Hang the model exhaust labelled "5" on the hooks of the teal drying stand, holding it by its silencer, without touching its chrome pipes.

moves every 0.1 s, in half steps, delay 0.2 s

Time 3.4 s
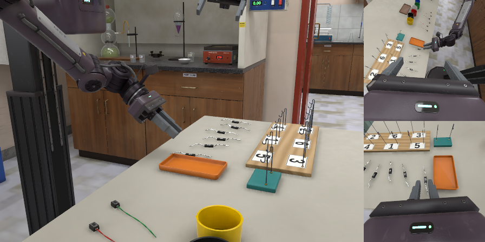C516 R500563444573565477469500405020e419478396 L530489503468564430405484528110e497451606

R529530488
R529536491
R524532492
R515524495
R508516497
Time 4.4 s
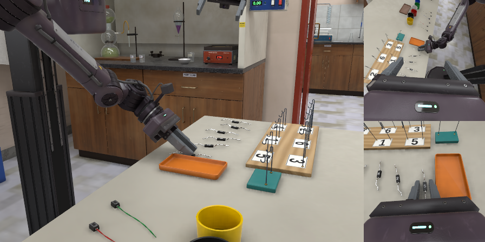C516 R510574440572565477469500405024e425483399 L530489503468564430405484528110e497451606

hold
hold
hold
hold
R499500501500500500497
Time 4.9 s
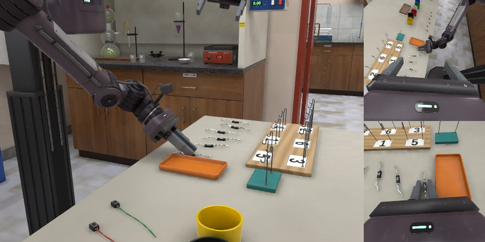C516 R510574440573564477469500405010e425483399 L530489503468564430405484528110e497451606

R499500501500500500497
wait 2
R497484500
R500462497499498501500
R504450490496488499500
R506448484493476496500
R509456481490468496500
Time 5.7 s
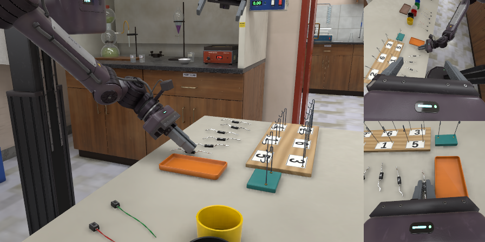C516 R510571440573564477470500405009e423481398 L530489503468564430405483528110e497451606

R512466478488464495500
R512474478490464493500
R513478477488464495500
R513480477488464495500
R513484477488464495500
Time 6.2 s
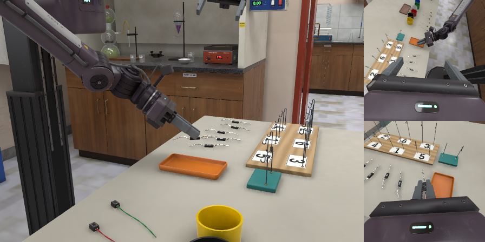C516 R513560434580560494499491400009e414472393 L530489503468564430405484528110e497451606

R513486477490464496500
R513486474490464496500
R513490474488464495500
R513492474490466493500
R514492472488466495500
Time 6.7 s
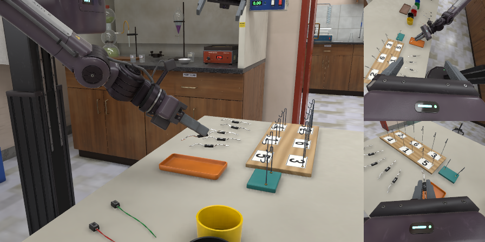C516 R517556427581557516532480407009e408467392 L530489503468564430405484528110e497451606

R516494474488464495500e526496501
R517494472490464496500
R518496471488464495500
R518498468488464495500
R518500468488466495500
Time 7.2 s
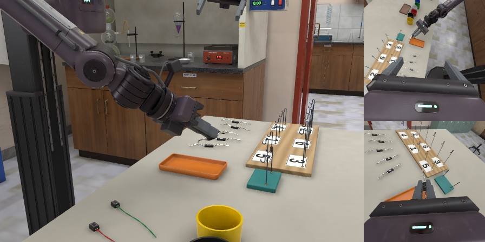C516 R521555419574556536560469426009e411465392 L530489503468564430405484528110e497451606

R521502465490466496500
R522504463490468496500
R521504468490474496500
R514504478493482499500
R508500488496490499500
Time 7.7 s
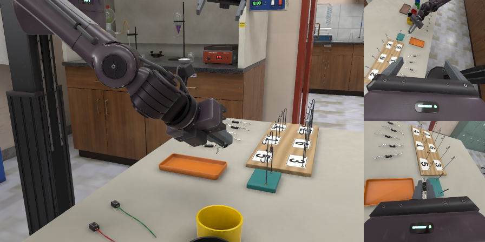C516 R527556409562557553578460453009e424467394 L530489503468564430405484528110e497451606

hold
R497498500
hold
hold
R509498505500498500500
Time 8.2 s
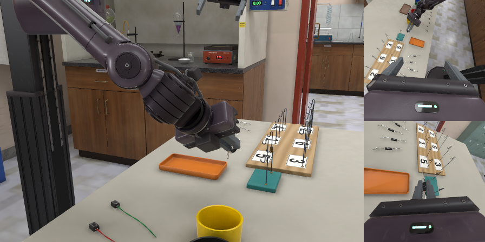C516 R530557405558559557582457462009e429468396 L530489503468564430405484528110e497451606

R526498507500496500500
R541500508500496500500
R554502508
R554502506
R547502502
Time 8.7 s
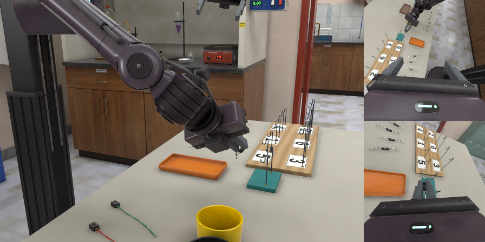C516 R537557406556559558583457463009e438472401 L530489503468564430405484528110e497451606

R532504497
R518504498
R506506500
R500508503
R497508503
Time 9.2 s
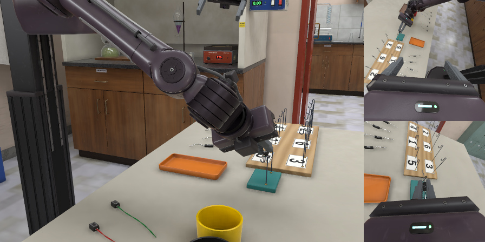C516 R547559405556559559583458463009e447478409 L530489503468564430405484528110e497451606

R497506503
R497504503
hold
hold
R497500503499500501517
